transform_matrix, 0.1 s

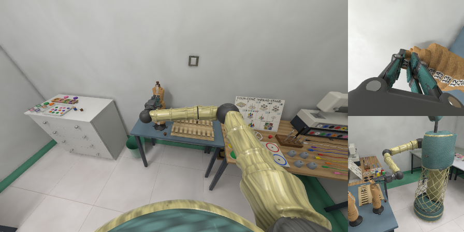R 941 -19 342, 94 -34 0, 0 0 -100, 15. Base. Head -10 40. Camera 134 -15 824, 75 -14 -64, -18 -98 0
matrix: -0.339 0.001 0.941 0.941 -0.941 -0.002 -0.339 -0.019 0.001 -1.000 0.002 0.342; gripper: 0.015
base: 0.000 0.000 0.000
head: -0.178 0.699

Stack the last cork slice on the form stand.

matrix: -0.339 0.001 0.941 0.941 -0.941 -0.002 -0.339 -0.019 0.001 -1.000 0.001 0.335; gripper: 0.031
